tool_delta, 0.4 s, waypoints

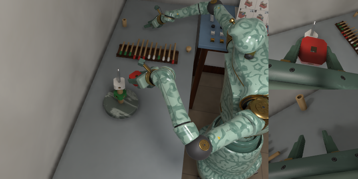R 85 1164 1553, -66 62 43, 55 0 83, 45. L -1 898 808, -53 62 58, 74 1 67, 58. Base. Camera 1232, -1 77 63, 100 1 0

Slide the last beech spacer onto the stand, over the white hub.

R500500499500500500500 L500500499500500500490 B536413552
